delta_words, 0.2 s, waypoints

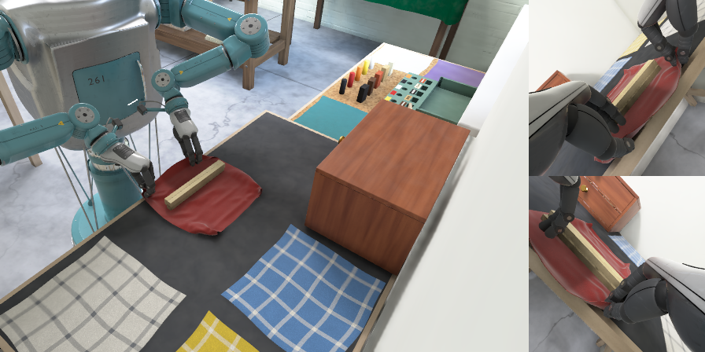R -252 667 670, 24 96 -13, 85 -27 -45, 0, tips 15 41 125, 22 50 126, 5 48 125. L -163 665 798, 19 95 -27, -54 32 78, 20, tips 15 -27 125, 21 -63 125, 4 -61 126. Base. Camera 687, 4 67 74, 100 -6 0

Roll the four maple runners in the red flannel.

Rt504535482i496477488m500489493 L left 1 down 1 away 2 tipaway 0 close 10t500494500i500505500m500506500 B500500500
